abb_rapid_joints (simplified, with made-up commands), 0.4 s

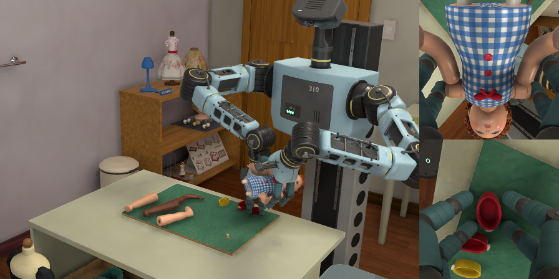R joints 93 11 -110 106 88 -71 61, 350 25 25, 0 0 -100, 83 56 0, 28, tips 19 -23 131, 19 21 130, -19 22 130, -19 -22 130. L joints 58 53 -51 102 110 -89 114, 438 142 165, -19 -61 -77, -27 -72 64, 95, tips 19 55 131, 19 -57 131, -19 -54 131, -19 53 131. Torso joints 496. Base. Camera 1448 972 733, -65 -69 -32, -73 68 2
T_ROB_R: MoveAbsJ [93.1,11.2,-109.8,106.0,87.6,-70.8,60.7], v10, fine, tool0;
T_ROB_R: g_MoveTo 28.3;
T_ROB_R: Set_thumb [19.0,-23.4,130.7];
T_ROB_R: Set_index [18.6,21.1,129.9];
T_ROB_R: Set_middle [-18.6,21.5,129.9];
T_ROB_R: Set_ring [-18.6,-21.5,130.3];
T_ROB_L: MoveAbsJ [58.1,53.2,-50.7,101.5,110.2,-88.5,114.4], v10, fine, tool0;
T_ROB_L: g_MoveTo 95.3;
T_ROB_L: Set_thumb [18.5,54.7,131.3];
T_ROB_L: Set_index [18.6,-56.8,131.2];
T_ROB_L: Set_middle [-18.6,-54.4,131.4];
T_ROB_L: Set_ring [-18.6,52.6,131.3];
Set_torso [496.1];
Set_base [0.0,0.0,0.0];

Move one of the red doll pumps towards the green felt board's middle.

T_ROB_R: MoveAbsJ [93.0,11.2,-109.8,106.1,87.4,-70.7,60.8], v10, fine, tool0;
T_ROB_R: g_MoveTo 24.9;
T_ROB_R: Set_thumb [19.0,-20.0,131.0];
T_ROB_R: Set_index [18.6,20.0,131.0];
T_ROB_R: Set_middle [-18.6,19.9,130.9];
T_ROB_R: Set_ring [-18.6,-19.7,131.2];
T_ROB_L: g_MoveTo 80.3;
T_ROB_L: Set_thumb [18.6,19.7,130.3];
T_ROB_L: Set_index [18.6,-1.6,124.2];
T_ROB_L: Set_middle [-18.6,-1.2,123.3];
T_ROB_L: Set_ring [-18.6,0.1,122.1];
Set_base [-0.1,-0.1,0.0];
